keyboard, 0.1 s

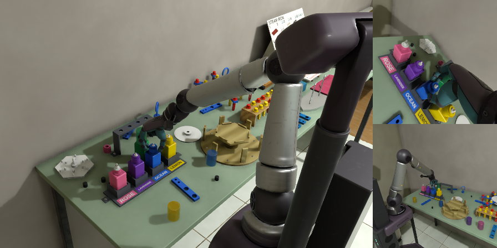R -76 771 985, 0 100 0, -95 0 30, 34, tips 14 22 124, 24 70 126, 6 70 125, -10 41 57, -22 41 51. Base. Camera 880, 3 56 83, 100 -5 0

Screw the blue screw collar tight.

> q8 z4 thumb 1 1 0 ring 0 0 1
